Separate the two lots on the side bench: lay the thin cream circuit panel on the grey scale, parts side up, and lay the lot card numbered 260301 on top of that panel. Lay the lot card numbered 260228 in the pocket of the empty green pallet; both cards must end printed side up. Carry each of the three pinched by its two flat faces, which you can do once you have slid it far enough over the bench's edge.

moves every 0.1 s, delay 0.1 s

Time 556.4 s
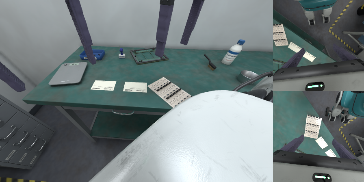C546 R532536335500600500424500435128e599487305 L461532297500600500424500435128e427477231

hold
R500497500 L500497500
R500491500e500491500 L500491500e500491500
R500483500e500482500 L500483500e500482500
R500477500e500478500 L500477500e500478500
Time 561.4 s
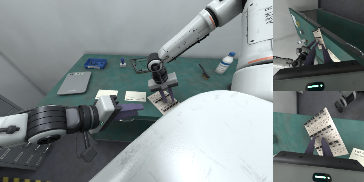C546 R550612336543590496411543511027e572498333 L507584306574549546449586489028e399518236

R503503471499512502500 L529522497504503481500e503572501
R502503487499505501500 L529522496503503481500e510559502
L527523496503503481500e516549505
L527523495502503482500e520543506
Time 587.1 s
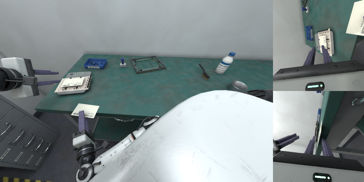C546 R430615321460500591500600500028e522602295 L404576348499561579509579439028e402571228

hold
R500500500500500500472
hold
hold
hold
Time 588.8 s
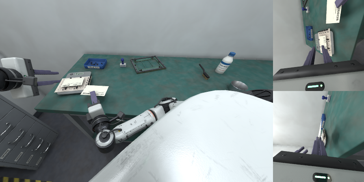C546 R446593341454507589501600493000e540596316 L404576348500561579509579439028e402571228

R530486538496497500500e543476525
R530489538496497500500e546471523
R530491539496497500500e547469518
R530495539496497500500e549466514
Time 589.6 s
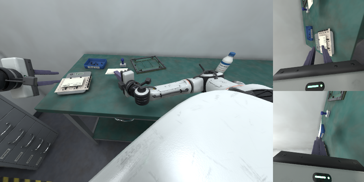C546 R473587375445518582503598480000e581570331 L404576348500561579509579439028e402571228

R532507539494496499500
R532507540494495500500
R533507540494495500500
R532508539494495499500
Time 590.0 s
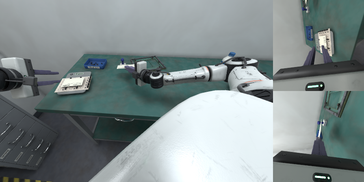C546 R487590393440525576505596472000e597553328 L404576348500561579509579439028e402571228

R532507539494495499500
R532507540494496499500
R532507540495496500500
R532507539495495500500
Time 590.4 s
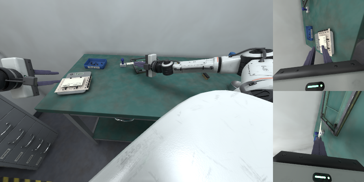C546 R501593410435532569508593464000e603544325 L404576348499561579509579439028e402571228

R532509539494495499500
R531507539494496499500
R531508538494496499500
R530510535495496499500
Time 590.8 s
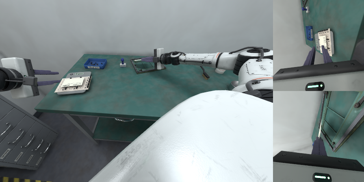C546 R515596427431538561511589457000e601544327 L404576348499561579509579439028e402571228

R524512529496497500500
R516514520497498500500
R509516511
R505519505
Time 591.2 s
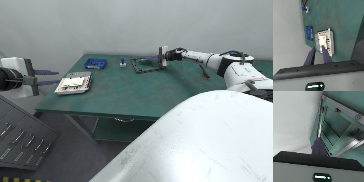C546 R524602438428542555514587452000e593551331 L404576348499561579509579439028e402571228

R502516501
hold
hold
R500500500
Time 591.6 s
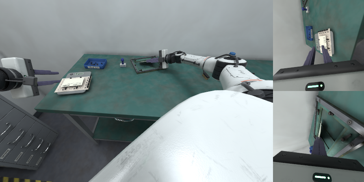C546 R524607439428542556513587452000e590554332 L404576348499561579509579439028e402571228

hold
R500501499497500499528
R501502496491500497500
R503501493491500497500
R503502491494500498500
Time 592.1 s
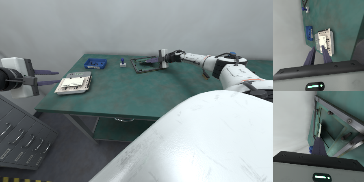C546 R524607438429546553515584447005e590553333 L404576348499561579509579439028e402571228

R503502489
R503501489498500500500
R503498489498500500500
R503495490
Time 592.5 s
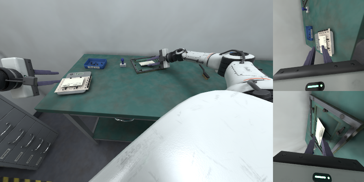C546 R526608434430551550516580442028e593550331 L404576348499561579509579439028e402571228

R503486489499500500500
R504474488
R508466487
R515464484
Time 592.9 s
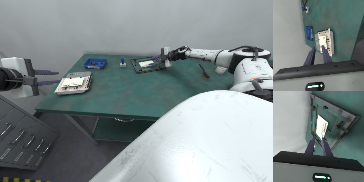C546 R527601429430551550516579441028e599544328 L404576348499561579509579439028e402571228

R521463481
R526463479
R521471483500499500500
R510486492
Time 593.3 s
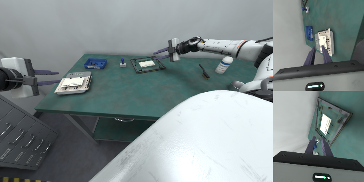C546 R536586421431552550516579441028e609533319 L404576348500561579509579439028e402571228

hold
hold
hold
hold
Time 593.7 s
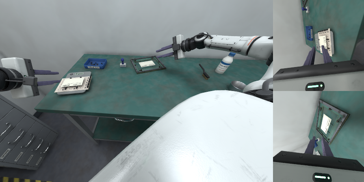C546 R539582419430552549517579441028e611531317 L404576348499561579509579439028e402571228

hold
hold
hold
hold
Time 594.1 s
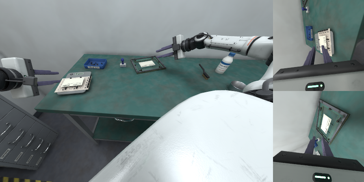C546 R539582419430552549517579441028e611531317 L404576348499561579509579439028e402571228

hold
hold
hold
hold
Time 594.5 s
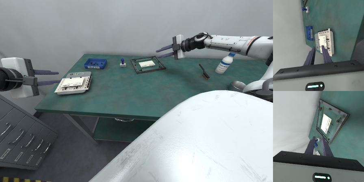C546 R539582419430552549517579441028e611531317 L404576348499561579509579439028e402571228

done
